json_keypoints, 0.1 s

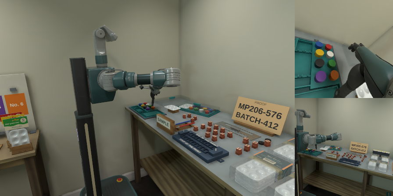R 458 93 86, 7 27 -96, 49 83 27, 96, tips 15 -36 107, 21 129 107, 4 130 109, -12 130 105, -31 124 85. Base. Camera -199 -1186 488, 42 87 -25, 90 -44 -4
{"arm": {"points": [448.7, 60.4, 201.2, 429.2, 45.3, 70.3, 486.0, 141.3, 102.1], "thumb": [15.3, -35.9, 106.7], "index": [21.0, 129.1, 107.4], "middle": [4.0, 130.1, 108.8], "ring": [-12.2, 130.2, 105.3], "little": [-30.7, 123.8, 85.0]}, "base": [0.0, 0.0, 0.000]}

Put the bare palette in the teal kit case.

{"arm": {"points": [466.0, 51.0, 201.7, 446.3, 29.2, 71.7, 494.5, 131.1, 99.1], "thumb": [15.3, -31.7, 111.2], "index": [20.9, 124.8, 111.6], "middle": [3.9, 124.4, 113.0], "ring": [-12.5, 125.2, 109.3], "little": [-29.7, 120.5, 88.7]}}
